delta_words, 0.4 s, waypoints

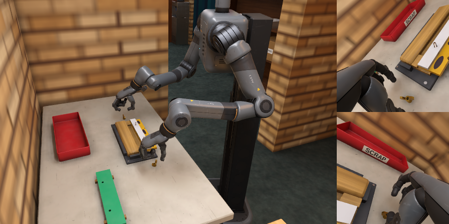R -229 637 1240, -6 100 -3, -99 -6 -10, 19, tips 17 22 108, 26 71 109, 6 44 75, -13 40 66. L -60 646 849, 1 100 0, 100 -1 1, 39, tips 17 -9 124, 27 -84 125, 6 -44 75, -13 -40 67. Base. Camera 696, 0 46 89, 100 0 0

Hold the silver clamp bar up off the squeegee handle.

R right 76 down 1 near 135 tipaway 1 ccw 4 tipright 1 open 1t500499500i500500500m500500500r500500500 L left 4 up 28 near 28 ccw 5t500501499i500500500m500500499r500500500 B500500500
